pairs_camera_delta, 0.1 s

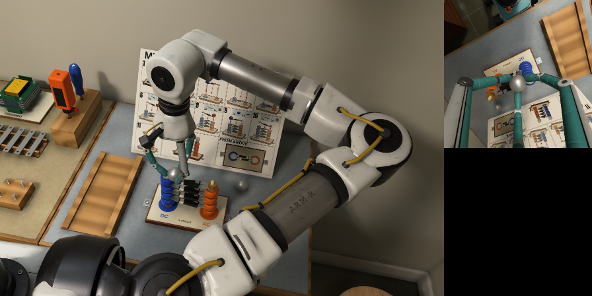R -109 58 880, -9 67 73, -42 -69 59, 28, tips 0 -21 199, 17 10 199, -18 10 199. Base. Camera 870, 9 -67 -74

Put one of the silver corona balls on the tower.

position x=-18 y=-20 z=+9 rotation rx=+1.4 ry=-9.7 rz=-10.4 grip=-15 thumb thumb_x=+0 thumb_y=+9 thumb_z=-2 index index_x=-13 index_y=-8 index_z=-4 middle middle_x=+13 middle_y=-7 middle_z=-4 | base forward=+0 left=+0 turn_left=+0.0
